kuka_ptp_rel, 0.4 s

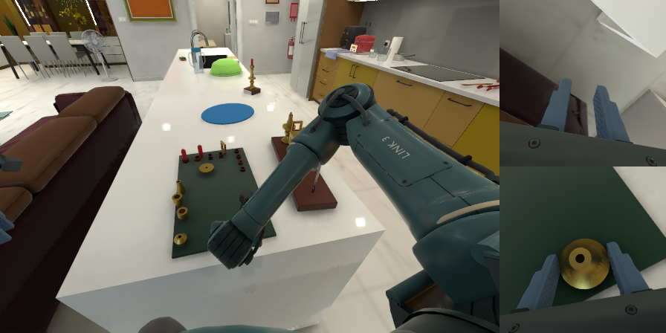R joints 97 19 -127 124 -135 89 142, 416 -129 25, 61 -28 -74, -42 -91 0, 54. L joints 101 53 -105 78 -83 85 -51, 530 361 121, 0 1 -100, -97 -25 0, 27. Torso joints 446. Base. Head -22 38. Camera 109 -32 486, 73 -29 -62, -37 -93 0

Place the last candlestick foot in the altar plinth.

R: PTP_REL {A1 7.07, A2 5.73, A3 3.65, A4 4.58, A5 7.05, A6 1.43, A7 -3.14}
R: GRIP(44.1)
L: PTP_REL {A1 0.05, A2 0.02, A3 0.00, A4 0.10, A5 -0.01, A6 0.03, A7 0.08}
